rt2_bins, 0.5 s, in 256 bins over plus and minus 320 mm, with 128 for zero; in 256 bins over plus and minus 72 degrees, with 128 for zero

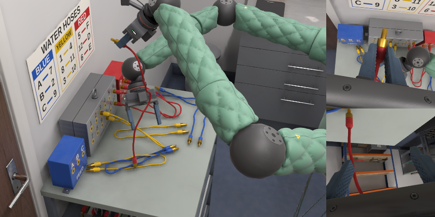R 805 102 159, -37 62 -69, -85 -53 -3, 88. L 859 158 528, 65 -14 -75, -21 -98 0, 14. Base. Camera 501 1300 1238, 15 -76 -63, -98 -20 1

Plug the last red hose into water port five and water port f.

0 129 134 126 129 132 122 51 128 128 123 128 128 128 255 128 128 128
